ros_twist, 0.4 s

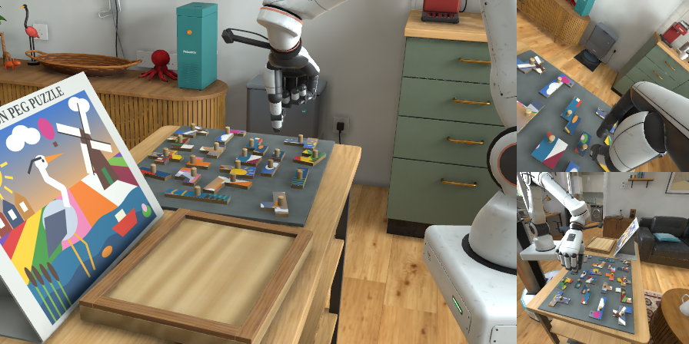R 439 -441 865, 0 0 -100, -26 -97 0, 3, tips 22 48 177, 23 84 178, 9 62 106, -14 57 94, -30 55 85. Base. Camera 555 983 1301, -5 -93 -37, -100 4 3

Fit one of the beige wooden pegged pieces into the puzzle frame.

twist: {linear: {x: 0.002, y: -0.014, z: -0.082}, angular: {x: 0.00, y: 0.00, z: 0.00}}
gripper: {position: 0.004}
thumb: {thumb_x: 0.000, thumb_y: 0.000, thumb_z: 0.000}
index: {index_x: 0.000, index_y: 0.000, index_z: 0.000}
middle: {middle_x: 0.000, middle_y: 0.000, middle_z: 0.000}
ring: {ring_x: 0.000, ring_y: 0.000, ring_z: 0.000}
little: {little_x: 0.000, little_y: 0.000, little_z: 0.000}
cmd_vel: {linear: {x: 0.000, y: 0.000}, angular: {z: 0.000}}
